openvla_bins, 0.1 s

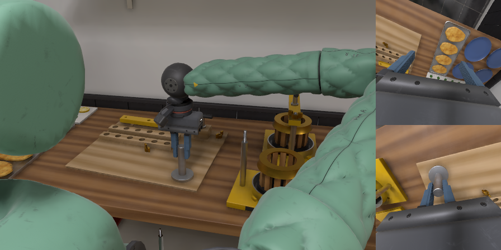R -17 77 990, 3 90 43, -94 -12 31, 21. L -487 -155 964, 2 90 43, -99 -4 14, 110. Camera 582, -2 -90 -43

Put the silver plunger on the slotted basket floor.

128 117 123 128 128 128 0 128 128 128 128 128 128 255
